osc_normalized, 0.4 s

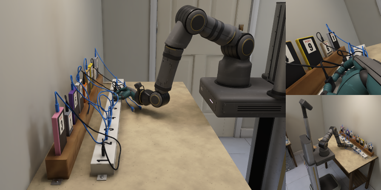R 562 -8 864, 95 0 -30, 4 -99 15, 4, tips 20 27 90, 15 50 92, 6 38 53. Base. Camera 473 1068 1243, -3 -94 -33, -100 3 1

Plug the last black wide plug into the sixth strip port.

[-0.009, 0.003, 0.069, 0.132, 0.008, 0.009, 0.83, 0.013, -0.143, 0.087, -0.033, 0.142, 0.093, 0.000, 0.000, 0.000, 0.000, 0.000, 0.000]
